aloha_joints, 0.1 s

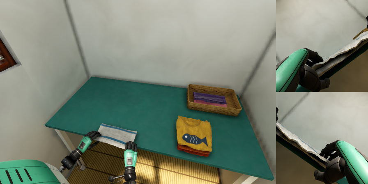R joints 11 31 -19 127 -27 -19 52, 576 -114 796, 80 26 -53, 51 16 85, 40, tips 15 20 124, 21 75 125, 4 77 125, -13 74 122, -28 75 109. L joints 9 24 -14 127 -10 -16 29, 578 116 798, 81 -27 -53, -50 17 -85, 40, tips 15 -21 124, 21 -75 125, 4 -75 125, -13 -74 122, -28 -75 109. Torso joints 106. Base. Camera 146 -350 1651, 74 26 -62, 31 -95 -4
[0.154, 0.417, -0.249, 2.210, -0.175, -0.275, 0.513, 0.41, 0.015, -0.021, 0.124, 0.021, -0.075, 0.125, 0.004, -0.075, 0.125, -0.013, -0.074, 0.122, -0.028, -0.075, 0.109, 0.190, 0.534, -0.324, 2.215, -0.479, -0.327, 0.902, 0.42, 0.015, 0.020, 0.124, 0.021, 0.075, 0.125, 0.004, 0.077, 0.125, -0.013, 0.074, 0.122, -0.028, 0.075, 0.109, 0.106, 0.000, 0.000, 0.000]

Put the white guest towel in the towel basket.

[0.165, 0.418, -0.253, 2.210, -0.171, -0.284, 0.513, 0.30, 0.015, -0.027, 0.123, 0.021, -0.070, 0.125, 0.004, -0.071, 0.125, -0.013, -0.069, 0.122, -0.028, -0.071, 0.109, 0.204, 0.540, -0.332, 2.213, -0.469, -0.338, 0.901, 0.31, 0.016, 0.026, 0.124, 0.021, 0.069, 0.125, 0.004, 0.073, 0.125, -0.013, 0.069, 0.122, -0.028, 0.071, 0.109, 0.106, 0.000, 0.000, 0.000]
